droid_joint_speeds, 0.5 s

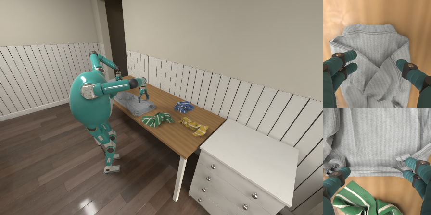R joints 105 17 -93 70 104 -74 40, 465 83 919, 0 0 -100, 85 52 0, 91, tips 0 -54 146, 12 54 147, -12 52 146. L joints 69 131 -94 128 -81 55 32, 197 518 930, 1 1 -100, 91 41 2, 66, tips 0 41 146, 12 -42 147, -12 -42 147. Torso joints 484. Base. Camera 314 -1281 1666, 22 82 -52, 97 -23 5

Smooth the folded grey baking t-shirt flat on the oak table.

[0.06, 0.26, 0.03, 0.40, -0.01, -0.01, 0.15, 0.37, 0.000, 0.009, 0.001, 0.000, -0.012, 0.000, 0.000, -0.013, 0.000, 0.09, -0.13, 0.28, 0.04, 0.10, 0.26, 0.07, 0.50, 0.000, -0.002, 0.000, 0.000, 0.002, 0.000, 0.000, 0.000, 0.000, 0.000, 0.000, 0.000, 0.000]
